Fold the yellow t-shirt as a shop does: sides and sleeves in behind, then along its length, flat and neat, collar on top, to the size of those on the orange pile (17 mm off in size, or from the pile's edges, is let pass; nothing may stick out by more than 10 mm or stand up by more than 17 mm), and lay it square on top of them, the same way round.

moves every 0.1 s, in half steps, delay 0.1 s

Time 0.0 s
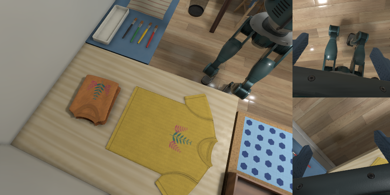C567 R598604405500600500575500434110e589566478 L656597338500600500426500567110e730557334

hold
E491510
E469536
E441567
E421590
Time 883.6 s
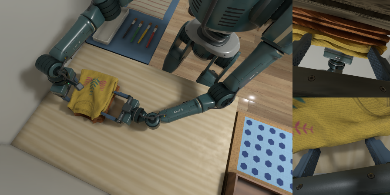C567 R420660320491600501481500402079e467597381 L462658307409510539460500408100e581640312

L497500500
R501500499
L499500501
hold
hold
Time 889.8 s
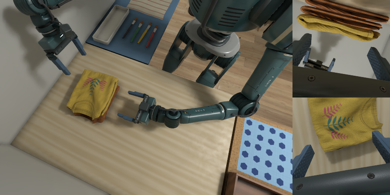C567 R437622334526592471473479406107e454592415 L480653305408519534465500406100e604643302

R542454486486494483500 L507498499
R542458486487494484500
R535466487487494487503 L503498500
R525476492490496490500
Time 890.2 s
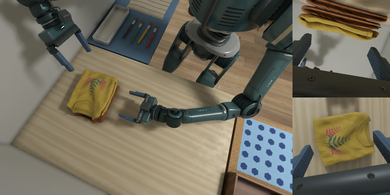C567 R446613331537586464474472408110e454591416 L481653305408520533466500406100e606643301

R517484494494498491500 L503500500499500499500
R510492496
hold
R500500500
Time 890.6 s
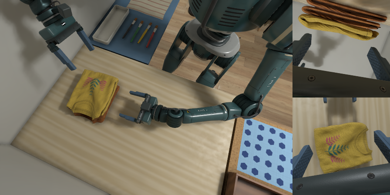C567 R449610330541582461474470408110e454592416 L482652305408521533466500406100e606642301

hold
R500500503499500501500 L501498499
R504498510497500503500 L510490501500498497500
R508496520497500503500 L520480503500496494503
R514490534494502506500 L532468507497494492500
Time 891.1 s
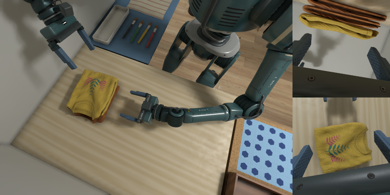C567 R449610331540582460474468409110e454592418 L483652305408522532467500406100e607642300

R520488543491502506500 L541458507497494489504
R522488548491502506500 L545452509496494487500
R522488548490502507500 L545452509496494487500
R520486548491502508500 L547454507497494486500
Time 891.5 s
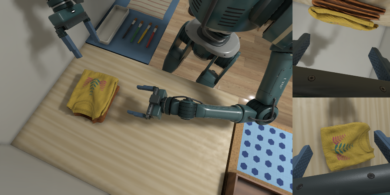C567 R454607341536582455475462411110e455592430 L492642307409531527472500404105e615638294

R520486548493500507500 L547454507497492486503e525494494
R521488547491500506500 L545452509497492489500
R521488547491502506500 L545454509497494489500
R520488543493502507500 L541458507497494489500
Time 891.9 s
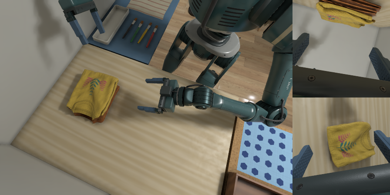C567 R458605351530580449476455414110e458590444 L502632308411540521477500403108e621636292

R515490535494500506500 L534466506497496489500
R511494526496500501500 L524476504499498493500
R507496516496500501500 L514484503499498496500
R504498507499500501500 L507492501
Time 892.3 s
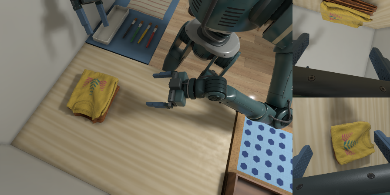C567 R461603358527579446477450416110e462586456 L508626310413546518480500402108e624633289

hold
L500500500
hold
hold
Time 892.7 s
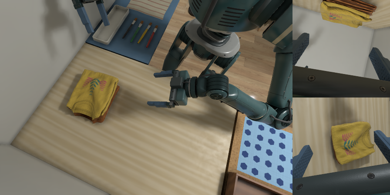C567 R461602358527579445477450417110e462586457 L509625310413547517480500402108e624632289

hold
hold
hold
hold
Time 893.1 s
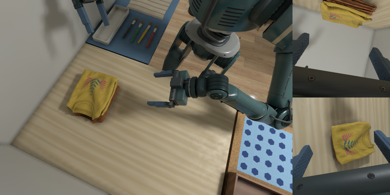C567 R461602358527579445477450417110e462586457 L509625310413547517480500402108e624632289

hold
hold
hold
hold
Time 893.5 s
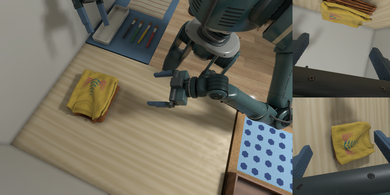C567 R461602358527579445477450417110e462586457 L509625310413547517480500402108e624632289

done
